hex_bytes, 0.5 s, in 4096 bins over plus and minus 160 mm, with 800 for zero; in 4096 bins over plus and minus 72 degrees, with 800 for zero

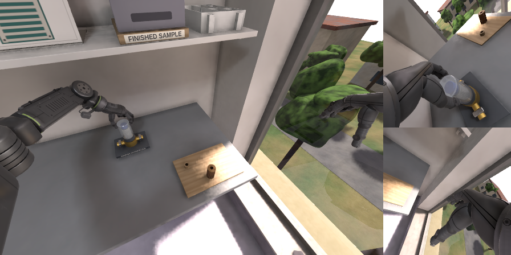R 360 249 259, 0 100 0, -6 0 100, 81, tips 13 -10 103, 18 89 104, 3 90 105, -11 90 102, -24 88 86. L -308 450 489, 0 100 0, -92 0 -40, 49, tips 14 -8 105, 20 -70 105, 5 -70 106, -8 -33 49, -18 -33 44. Base. Camera 1412, 0 69 72, 100 0 0

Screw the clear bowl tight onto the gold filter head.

8077FA7FC8008008000008008008008008008008008008008008008008008008007FF80B8057F98003413BB8038568018037BA8008007BE8008027F78317FC7FD829800800800
